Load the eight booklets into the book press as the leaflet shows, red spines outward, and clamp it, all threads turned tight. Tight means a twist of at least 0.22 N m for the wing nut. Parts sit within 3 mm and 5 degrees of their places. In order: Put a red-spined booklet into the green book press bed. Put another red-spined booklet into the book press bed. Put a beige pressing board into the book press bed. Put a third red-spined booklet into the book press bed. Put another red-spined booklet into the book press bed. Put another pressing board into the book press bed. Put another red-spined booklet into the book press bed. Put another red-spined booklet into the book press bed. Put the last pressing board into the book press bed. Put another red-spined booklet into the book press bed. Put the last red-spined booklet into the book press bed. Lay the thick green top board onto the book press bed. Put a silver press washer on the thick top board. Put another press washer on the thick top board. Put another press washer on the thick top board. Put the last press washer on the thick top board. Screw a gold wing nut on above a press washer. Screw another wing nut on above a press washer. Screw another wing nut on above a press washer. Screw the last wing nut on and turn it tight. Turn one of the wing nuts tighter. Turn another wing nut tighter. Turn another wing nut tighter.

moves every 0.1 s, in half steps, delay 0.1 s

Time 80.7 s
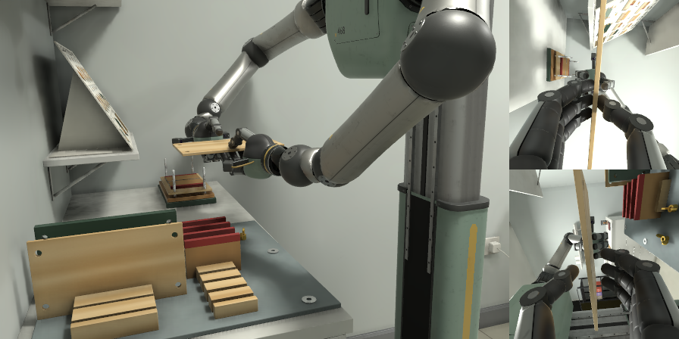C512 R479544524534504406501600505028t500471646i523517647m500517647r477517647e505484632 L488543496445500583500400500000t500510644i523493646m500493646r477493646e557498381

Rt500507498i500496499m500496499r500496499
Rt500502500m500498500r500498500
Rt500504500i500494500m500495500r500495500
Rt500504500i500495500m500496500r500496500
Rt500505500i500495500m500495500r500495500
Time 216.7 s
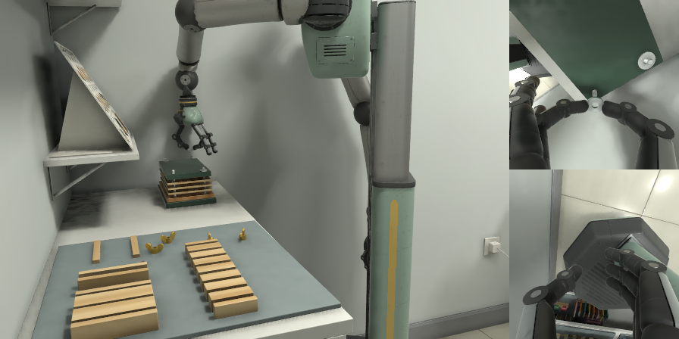C512 R609683633500600500556500417032t500475645i523523646m500524647r477523646e602538652 L444562625500600500407500537016t500519629i523421645m500485631r477423645e463460560

L502520497
L504518498
L501512498
L501504498
hold
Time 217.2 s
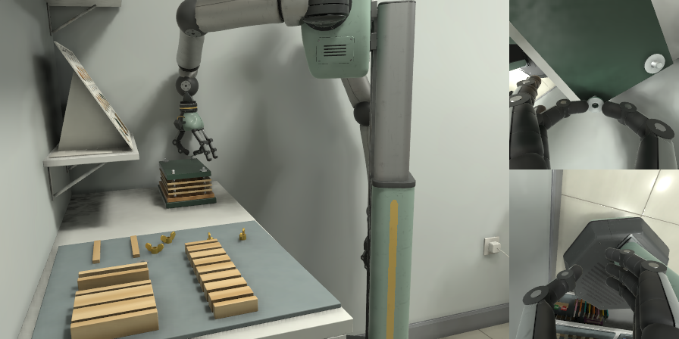C512 R609683633500600500556500417032t500475645i523523646m500524647r477523646e602538652 L444567625500600500407500537016t500519629i523422645m500485631r477423645e463463561

hold
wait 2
L501500498
L501504498
L502506497
L502506497
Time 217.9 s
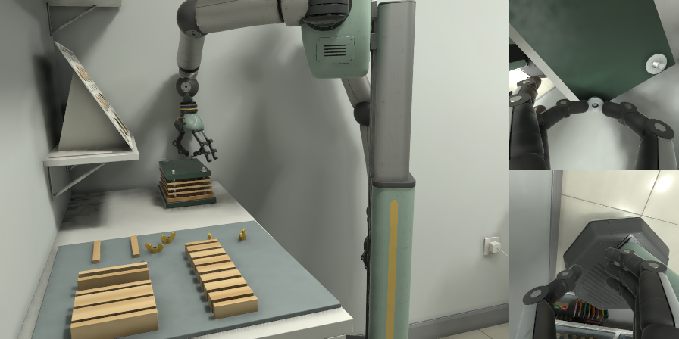C512 R609683633500600500556500417032t500475645i523523646m500524647r477523646e602538652 L444567625500600500407500537016t500519629i523422645m500485631r477423645e463464561

L501508498
L501508498
L502506497
L502504497
hold
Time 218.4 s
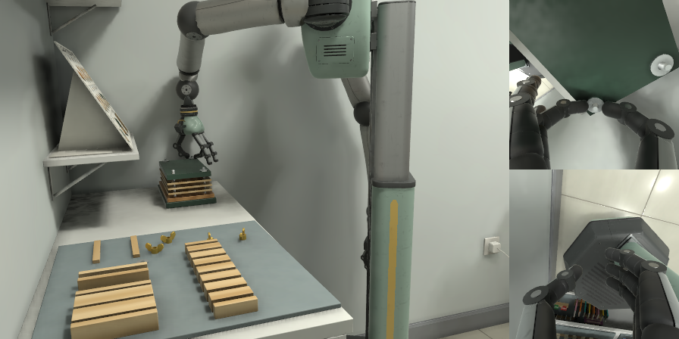C512 R609683633500600500556500417032t500475645i523523646m500524647r477523646e602538652 L445570625500600500407500537016t500519629i523422645m500485631r477423645e464465562

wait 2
Lt500497499m500504498
Lt500500499m500501500
L501496498t500501500m500499500
L501492496
L501476488500494500500t500502500m500498500
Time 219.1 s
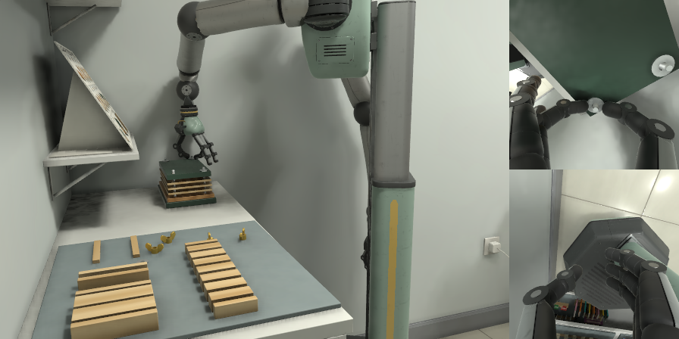C512 R609683633500600500556500417032t500475645i523523646m500524647r477523646e602538652 L445570625500600500407500537016t500519629i523422645m500485631r477423645e464466562

L504462473500482500500t500504500i500489494m500495500r500489494e486470471
L510466434500452500500t500503500i500486492m500495500r500483491e473478427
L513478392500422500500i500486492
L513488370501410498500i500487491r500488492e470498369
L512490364500404497500i500489492r500490492e483488371
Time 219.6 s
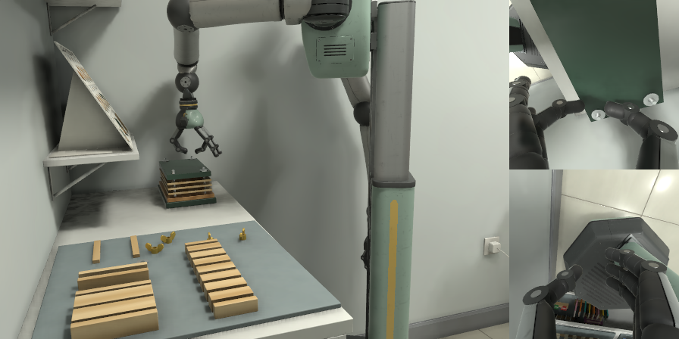C512 R609683633500600500556500417032t500475645i523523646m500524647r477523646e602538652 L446563612499600500400499503024t500522629i523410639m500480631r477408638e458462545

L514492366498402499500i500491493
L518492371498404499500i500494495r500494495
L516492369498404499500
L513492367498404499500t500499500e525484378
L509496369500406497500e534478382
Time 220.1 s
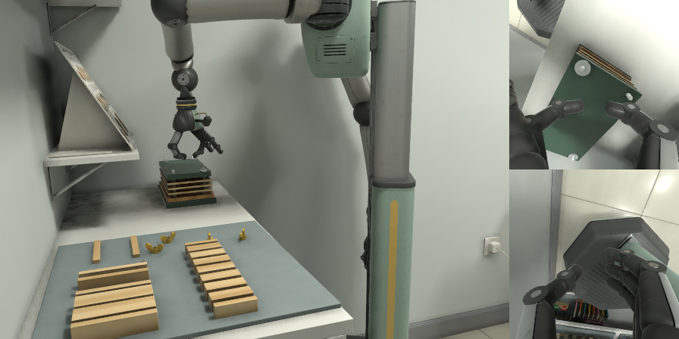C512 R609683633500600500556500417032t500475645i523523646m500524647r477523646e602538652 L450561575499600500437500423025t500523629i523398630m500480631r477398630e459462508

L505500371500406497500e546494383
L502506369498406499500e556506385
L498510367498404499500e564506391
L494514369498408499500
L489516370498410499500
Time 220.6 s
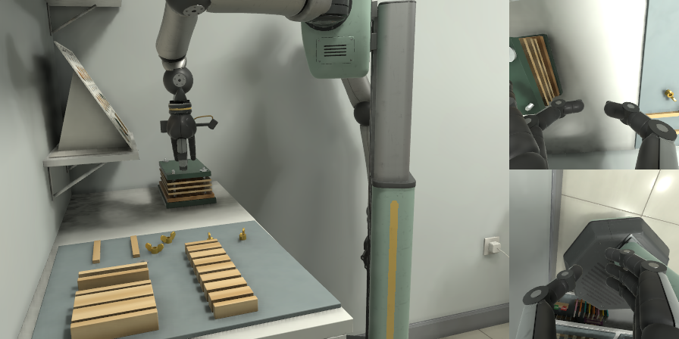C512 R609683633500600500556500417032t500475645i523523646m500524647r477523646e602538652 L451562539500600500521500402025t500522629i523398629m500480631r477398629e473460476

L484522366500408500500
L482526370499410502500
L483526368497410500500
L480524371498412499500
L480524371500412500500
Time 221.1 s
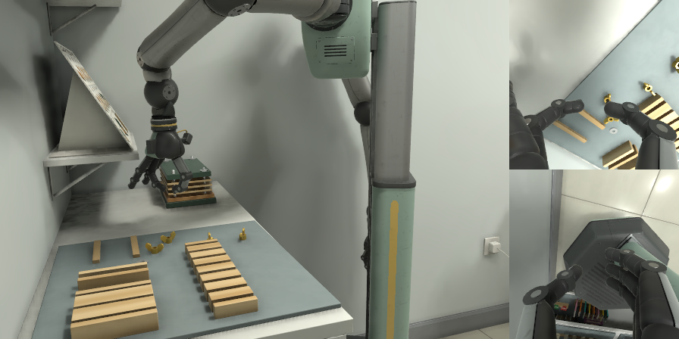C512 R609683632500600500556500417032t500475645i523523646m500524647r477523646e602538653 L448569502500600500589500453025t500522629i523398629m500480631r477398629e493464456

L480526369497412500500
L481528374497414500500
L484530384499420502500
L490540417499444502500e499504502
L493546454499468502500e486508510
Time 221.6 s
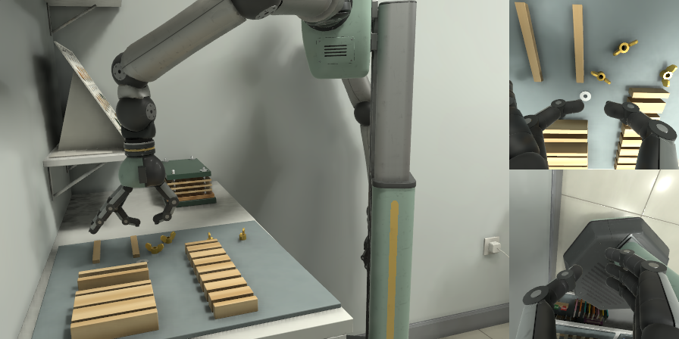C512 R609683632500600500556500417032t500475645i523523646m500524647r477523646e602538653 L443577467501600500594499533025t500522629i523398629m500480631r477398629e503466451

L496540485499486502500e486514510
L502532497
L502514501
hold
L503498502
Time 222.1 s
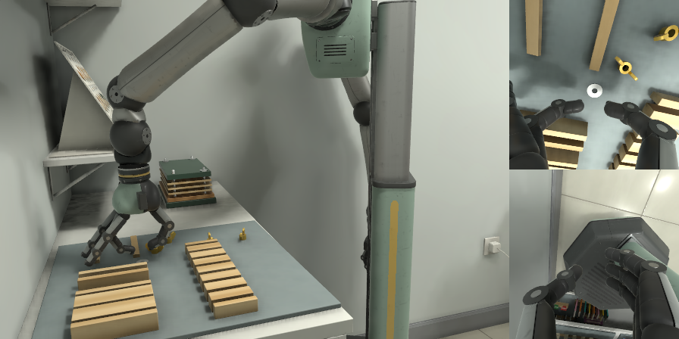C512 R609683633500600500556500417032t500475645i523523646m500524647r477523646e602538652 L441586460500600500588500547025t500522629i523398629m500480631r477398629e500469453

hold
hold
hold
L502496504
L501496506
hold
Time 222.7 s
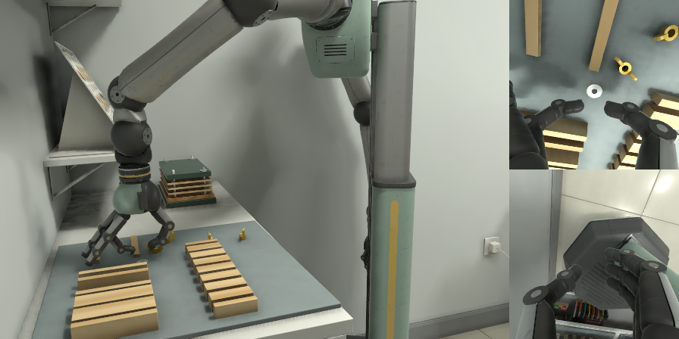C512 R609683633500600500556500417032t500475645i523523646m500524647r477523646e602538652 L442586461500600500588500547025t500522629i523398629m500480631r477398629e500469453

hold
hold
L500502503
L499508504
L499518504
L499524504
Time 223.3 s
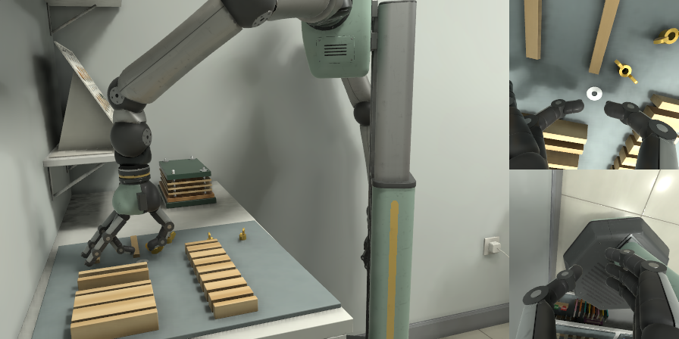C512 R609683632500600500556500417032t500475645i523523646m500524647r477523646e602538652 L441587461500600500588500547025t500522629i523398629m500480631r477398629e499469453

L498522503
L499516502
L502510501
L502506501
hold
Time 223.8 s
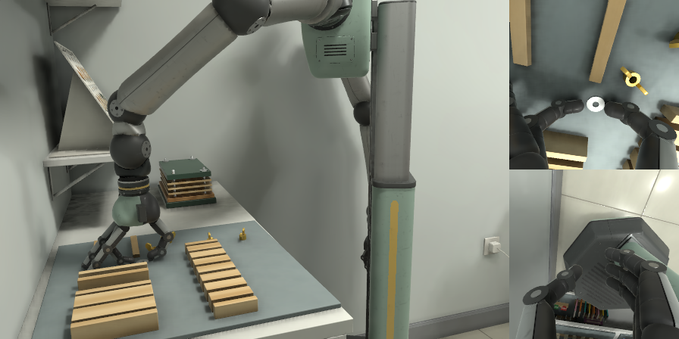C512 R609683633500600500556500417032t500475645i523523646m500524647r477523646e602538652 L440593462500600500588500547025t500522629i523398629m500480631r477398629e496472455

hold
Lt500499500m500502500
Lt500495500m500505500
hold
Lt500501500m500505500
Lt500501500m500501500
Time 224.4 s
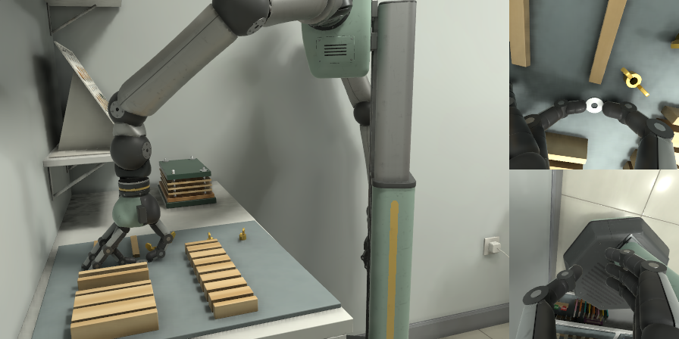C512 R609683633500600500556500417032t500475645i523523646m500524647r477523646e602538652 L440593462500600500588500547018t500519629i523398629m500483630r477398629e496472456

Lt500500499i500501501m500503498r500501501
Lt500497499i500505504m500505498r500505504
L503496502i500506505r500506505
L503490502t500497499i500506505r500506505
L502478501t500496499i500506505m500505498r500506505
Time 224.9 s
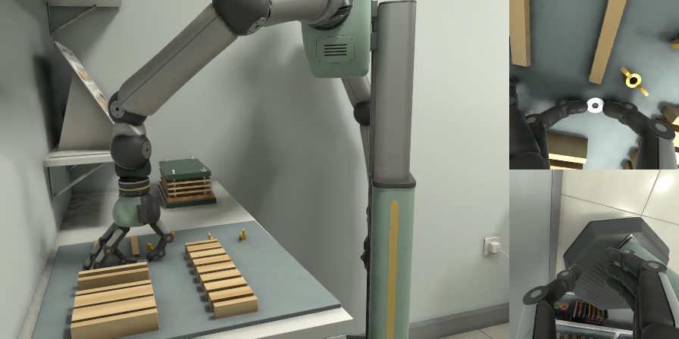C512 R609683632500600500556500417032t500475645i523523646m500524647r477523646e602538652 L440593462500600500588500547018t500520629i523401632m500485630r477401632e496472455

L502464501t500495498i500506505m500506497r500506505
L502444504t500494498i500507505m500507497r500507505
L504430515500502500500t500494497i500507504m500508496r500507504
L512432542500510500500
L523446572500518500500i500506504m500509496r500506503
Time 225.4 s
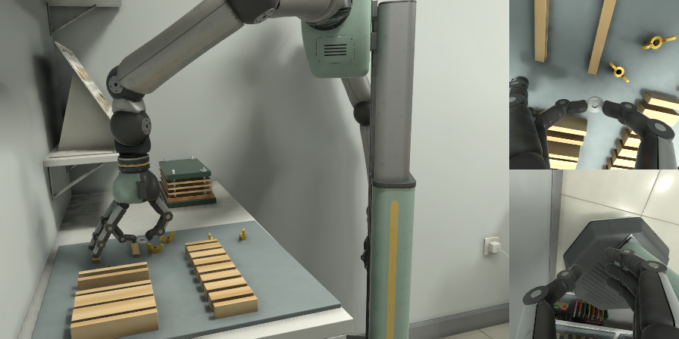C512 R609683633500600500556500417032t500475645i523523646m500524647r477523646e602538652 L441580464500600500589500545017t500519629i523411640m500484631r477411640e501468452

L529462601500524500500i500507504r500507504
L531470622500528500500e481492509
L527474632500530497500i500504502r500507504e463494521
L517474629500532497500i500503501e448496532
L509474633501534498500i500503501
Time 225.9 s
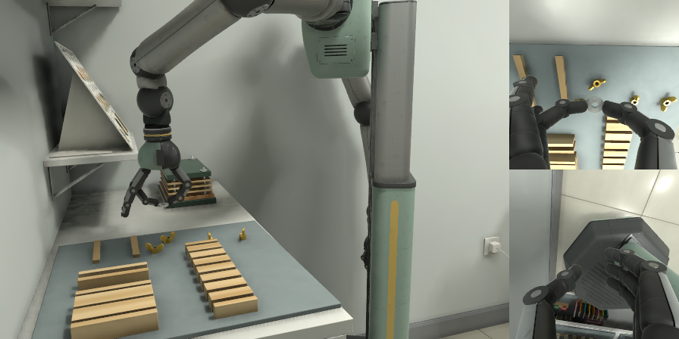C512 R609683633500600500556500417032t500475645i523523646m500524647r477523646e602538652 L447571494500600500598500522017t500519629i523418644m500484631r477420644e499465453

L499472634500534500500
L492472634500534500500i500502501r500501500
L486472632501534498500e418492582
L482472634501536498500
L480470633500536500500
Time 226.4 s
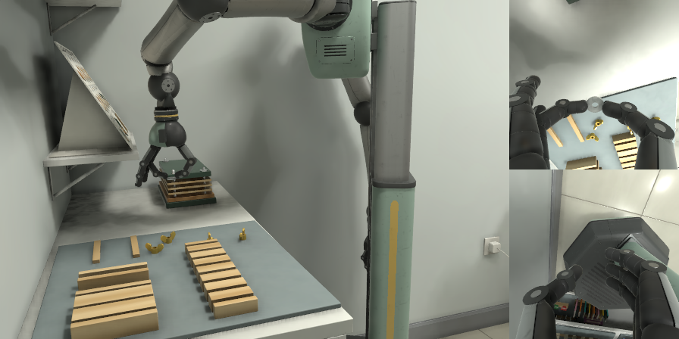C512 R609683632500600500556500417032t500475645i523523646m500524647r477523646e602538652 L445564530500600500599500489017t500519629i523422645m500484631r477423645e479464469

L482470634502536501500e431478608
L481472631502534501500e443468612
L485478619500532500500e455478610
L488490601500528500500e467492596
L494508561502516501500
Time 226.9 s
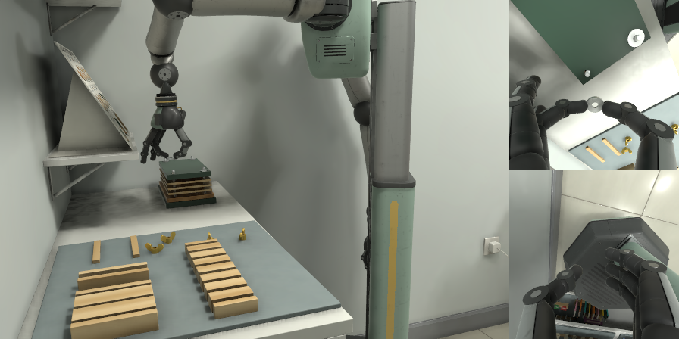C512 R609683633500600500556500417032t500475645i523523646m500524647r477523646e602538652 L439557565500600500591500458017t500519629i523422645m500484631r477422645e461459498

L498524520502506501500
L501520498
hold
hold
hold
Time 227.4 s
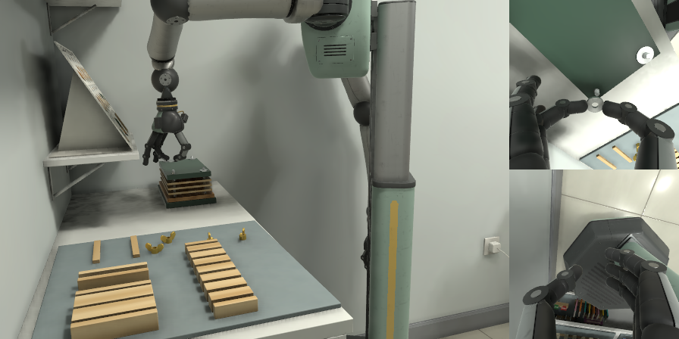C512 R609683633500600500556500417032t500475645i523523646m500524647r477523646e602538652 L438561570500600500589500454017t500519629i523422645m500484631r477422645e459461506

hold
hold
hold
L502500497
hold
hold
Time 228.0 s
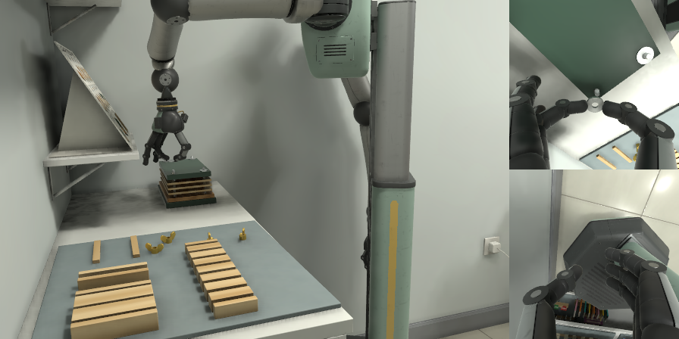C512 R609683633500600500556500417032t500475645i523523646m500524647r477523646e602538652 L438561570500600500589500454017t500519629i523422645m500484631r477422645e459461506

hold
L503502500
L504508498
L506516499
L506522499
L504520501
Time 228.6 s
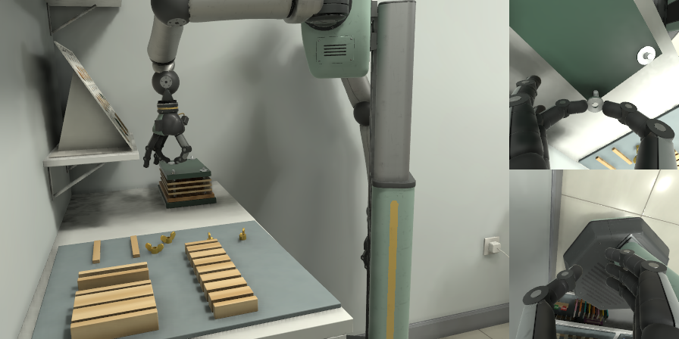C512 R609683633500600500556500417032t500475645i523523646m500524647r477523646e602538652 L438563569500600500589500454017t500519629i523422645m500484631r477422645e459463506

L503512500
L503504500
hold
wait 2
L502500501
hold
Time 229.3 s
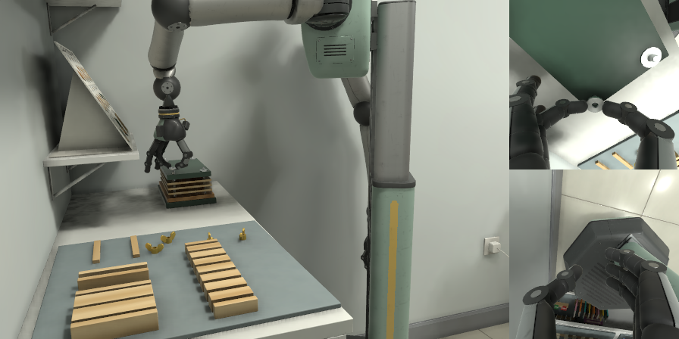C512 R609683633500600500556500417032t500475645i523523646m500524647r477523646e602538652 L439567569500600500589500454017t500519629i523422645m500484631r477422645e459465506

L503504500
L501506498
L501508498
L503508500
L503508500
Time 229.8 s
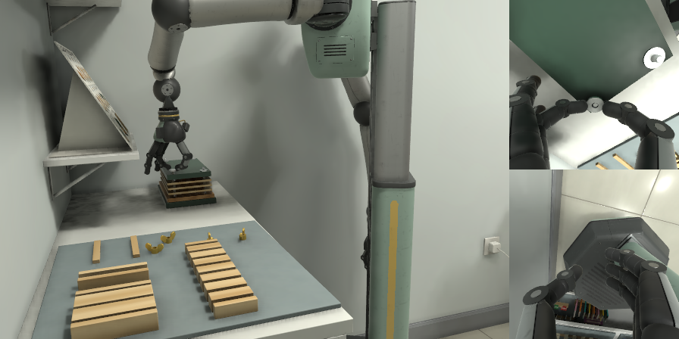C512 R609683633500600500556500417032t500475645i523523646m500524647r477523646e602538652 L438568569500600500589500454017t500519629i523422645m500484631r477422645e459466507

L503506500
L503504500
L500502500
hold
hold
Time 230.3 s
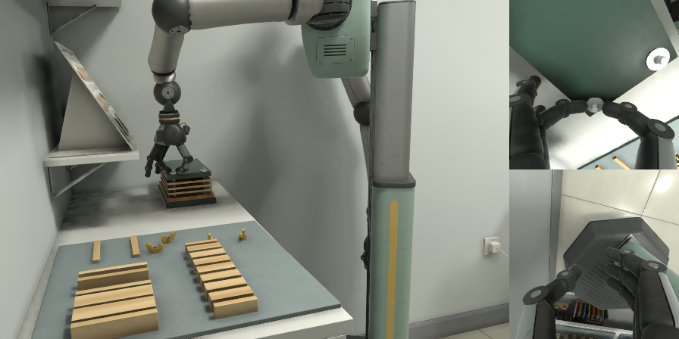C512 R609683633500600500556500417032t500475645i523523646m500524647r477523646e602538652 L438570569500600500589500454017t500519629i523422645m500484631r477422645e459467507

L503498500
hold
Lt500495498m500507497
Lt500498499m500502499
L503496500t500501500m500499500
hold
L503492500t500502500m500499500
L501474498t500503500i500492496m500496500r500492496
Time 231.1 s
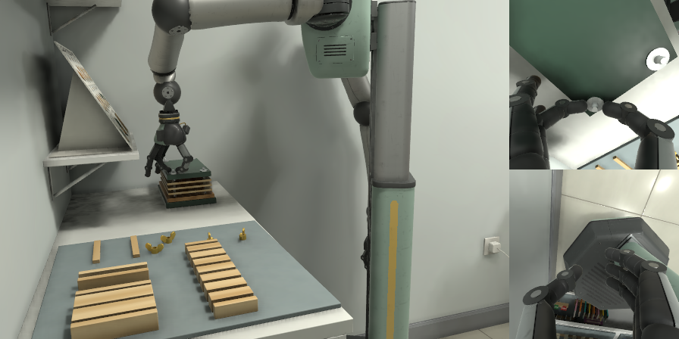C512 R609683633500600500556500417032t500475645i523523646m500524647r477523646e602538652 L439570569500600500589500454018t500520629i523422645m500484631r477422645e459467507

L503454500i500485491m500496500r500484491
L518446498i500484490r500483490e501468488
L539450496i500485490r500485490e502470484
L569464492i500488492r500489492e503478478
L593476490i500492494r500492494e507474483
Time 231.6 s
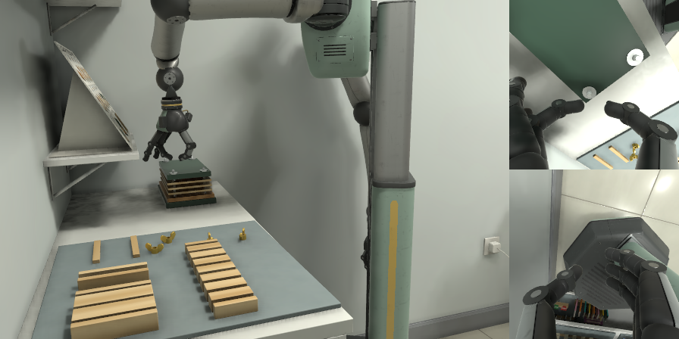C512 R609683633500600500556500417032t500475645i523523646m500524647r477523646e602538652 L442559569499600501589501454025t500522629i523406636m500480631r477406636e460460504

L604484488i500496496e505476486
L601488488i500498498e504490491
L576492492e501496498
L547494496
L524496497
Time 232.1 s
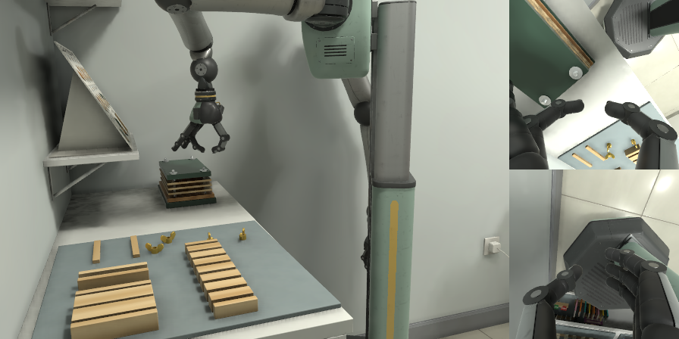C512 R609683633500600500556500417032t500475645i523523646m500524647r477523646e602538652 L467555567499600501589501454025t500523629i523398629m500480631r477398629e461456500

hold
hold
hold
hold
Lt500505506m500494506
Lt500520515m500477515
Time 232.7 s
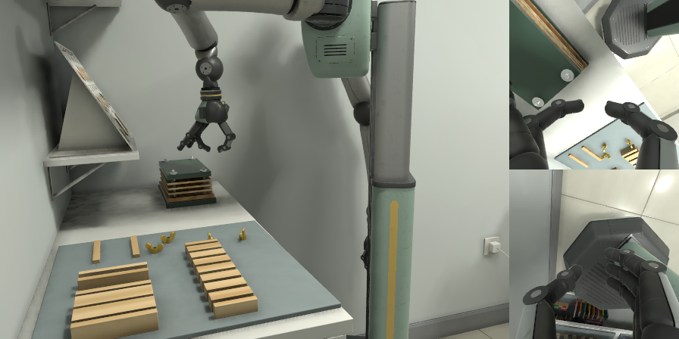C512 R609683633500600500556500417032t500475645i523523646m500524647r477523646e602538652 L469555567500600500589501454025t500523629i523397629m500480631r477398629e461456500

Lt500540517m500458516
Lt500543511m500454509
Lt500536503
Lt500521498m500484498
hold
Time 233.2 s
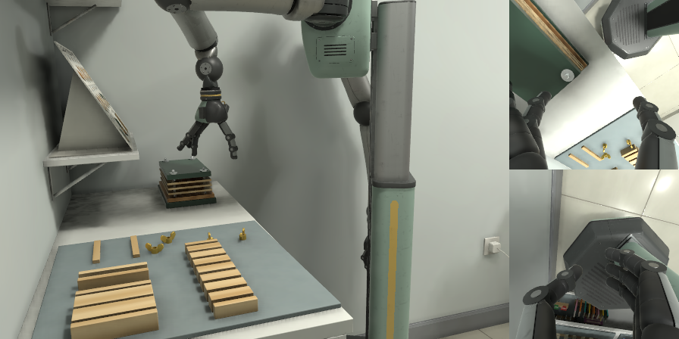C512 R609683633500600500556500417032t500475645i523523646m500524647r477523646e602538652 L469555567500600500589500454123t500570647i523397629m500429647r477398629e461456500

hold
L488510458500506500500t500500499m500502500
L475520414500512500500t500496499m500505500
L469528388500516500500t500493500m500509500
L466534378500516500500t500490500m500510500e557510398
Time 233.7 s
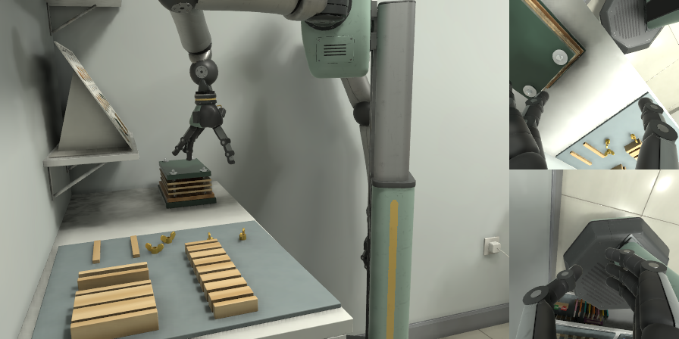C512 R609683633500600500556500417032t500475645i523523646m500524647r477523646e602538652 L466558555500600500586500448124t500572645i523397629m500431647r477398629e465457491

L464534377500516500500t500489500m500511500e563506400
L465532383499518502500t500491500m500511500e567508412
L467534384499518502500t500493500m500511500e566508424
L465536380500518500500t500494500m500511500e565510436
L463534381500518500500t500494500m500511500e561510445
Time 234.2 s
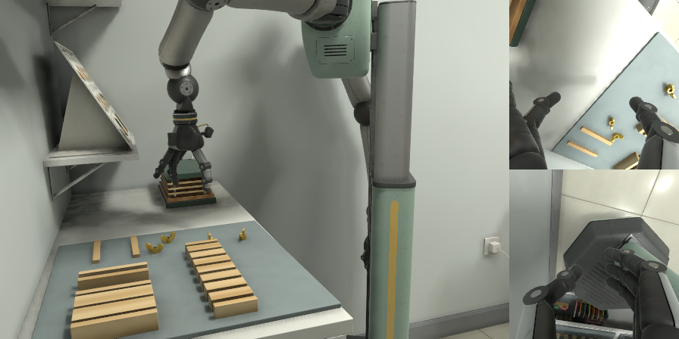C512 R609683633500600500556500417032t500475645i523523646m500524647r477523646e602538652 L456568521500600500576500435094t500559646i523397629m500447647r477398629e482460466

L465534383499518502500t500493499m500511500e553510456
L469536388499516502500t500492499m500511500e538506470
L473538403499514502500t500491500m500512500e528516481
L483536441499510502500t500491500m500512500e513520492
L496534478t500491500m500512500
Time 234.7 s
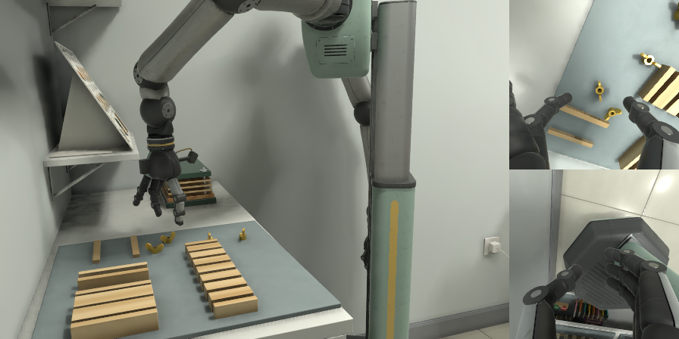C512 R609683632500600500556500417032t500475645i523523646m500524647r477523646e602538652 L448578491501600500566500425068t500549645i523398629m500463647r477398629e494463456

L498520499t500491500m500512500
Lt500491500m500511500
Lt500491500m500506500
Lt500489500m500505500
Lt500488500
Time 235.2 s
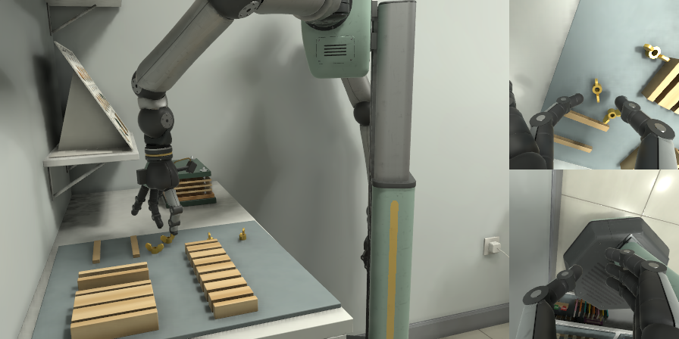C512 R609683633500600500556500417032t500475645i523523646m500524647r477523646e602538652 L447582490500600500565500424042t500537645i523398629m500478647r477398629e494465456

Lt500488500
Lt500497499m500502499
L502496504t500493498i500502502m500511496r500501501
Lt500498500i500499500m500500499r500500499
Lt500495500m500498501
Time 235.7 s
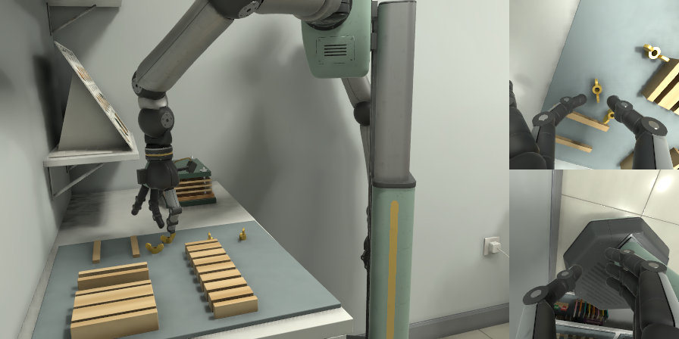C512 R609683632500600500556500417032t500475645i523523646m500524647r477523646e602538652 L447582490500600500565500424024t500526644i523398630m500485645r477398630e494465456

Lr500499499
Lt500495498i500502501m500506498r500499499
L503500502t500499500i500500499m500499500r500497497
L503506502t500499500i500498498r500496496
L506512502t500500501r500496496
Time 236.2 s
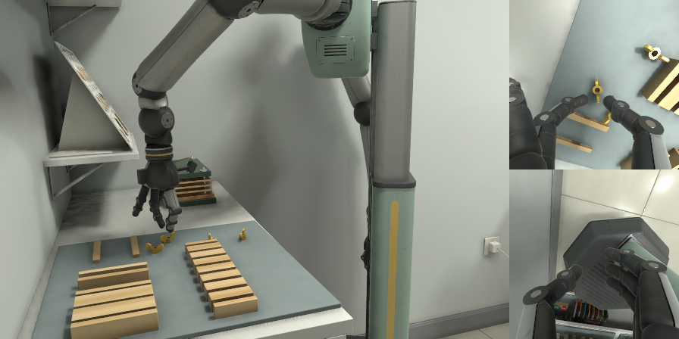C512 R609683632500600500556500417032t500475645i523523646m500524647r477523646e602538652 L447582491500600500565500424020t500522644i523401633m500484645r477401632e494465456

L509520501
L509524501
L507522500500502500500
L504516501i500497497
L502510501502500501500
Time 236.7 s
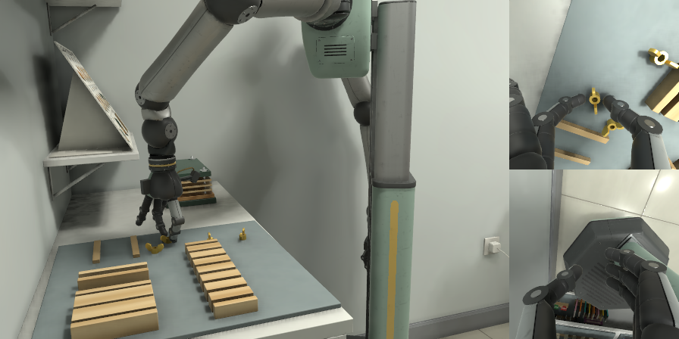C512 R609683632500600500556500417032t500475645i523523646m500524647r477523646e602538652 L449588490500600500565499424023t500522645i523400631m500481646r477401632e493467457

hold
hold
hold
Lt500497500i500498498m500503500r500496497
Lt500495500m500504500
Lm500504500
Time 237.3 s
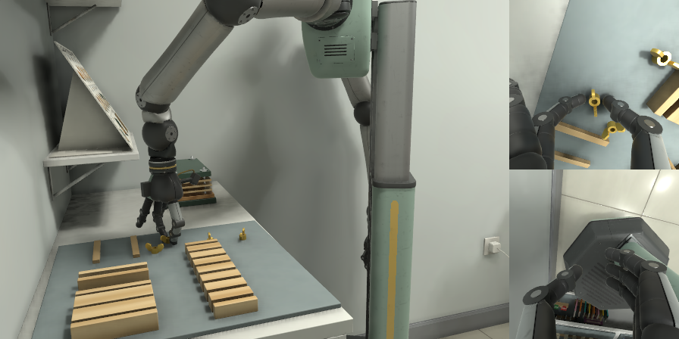C512 R609683633500600500556500417032t500475645i523523646m500524647r477523646e602538652 L449589490500600500565500424023t500521645i523400631m500481646r477401632e493468457

Lt500495500m500504500
Lt500495500i500497497m500504500
Lt500494500m500504500
L499502504m500505500
Lt500493499m500505500
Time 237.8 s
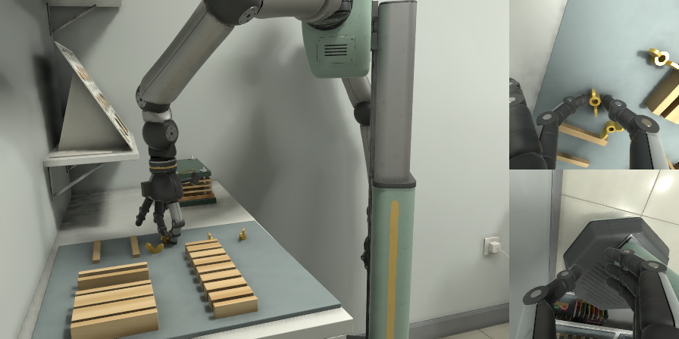C512 R609683633500600500556500417032t500475645i523523646m500524647r477523646e602538652 L449589490500600500565500424015t500519646i523401632m500487646r477397629e493468457

Lt500497499m500501500
Lt500492497i500497498m500507497r500502501
Lt500488495i500501500m500514493r500505504
Lt500484494i500504503m500519491r500506505
L498500506i500506505m500517492r500506505
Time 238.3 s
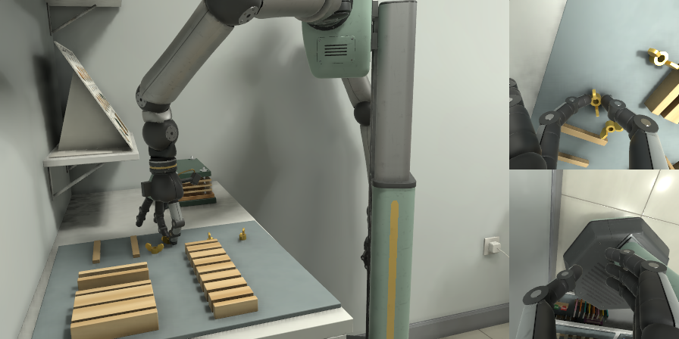C512 R609683632500600500556500417032t500475645i523523646m500524647r477523646e602538652 L449589490500600499565499424011t500518646i523400632m500489646r477400631e493468457

L498496506i500506505r500506505
L499486504i500507505r500507505
L500472503i500506504r500507504
L502454504i500505504m500518491r500507504
L503436507500502500500i500506503r500507504
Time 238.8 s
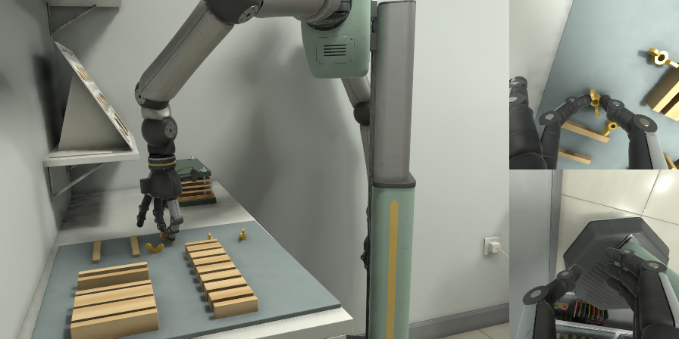C512 R609683633500600500556500417032t500475645i523523646m500524647r477523646e602538652 L449586491500600500565500424009t500516645i523410639m500489646r477409638e494467456

L500428527500508500500i500505503r500507504
L496432558500516500500r500507504
L491446589498524499500t500487495i500504502r500507503e454478531
L487456616498530499500
L485462629498534499500
